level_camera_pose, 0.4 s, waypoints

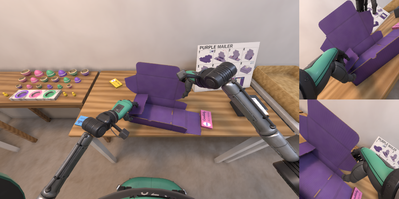R 155 363 385, -14 98 14, -2 -14 99, 60, tips 15 9 124, 21 83 125, 4 84 125, -13 84 122, -28 87 109. L -83 465 324, 27 89 36, -38 45 -81, 35, tips 15 -12 124, 15 -81 126, 6 -43 75, -10 -40 66, -22 -39 59. Base. Head 3 43. Camera 550, 0 75 66, 100 0 0
R539591346486598514498486599060t500500500i500500500m500500500r500500500l500500500 L479616331527589536462545419035t500500500i500500500m500500500r500500500l500500500 B500500500 E500500

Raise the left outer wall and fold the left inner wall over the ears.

R540591345487598515505486599060t500499500i500501500l500499500 L480618334525593527454536419032t500499501i500502500l500499500
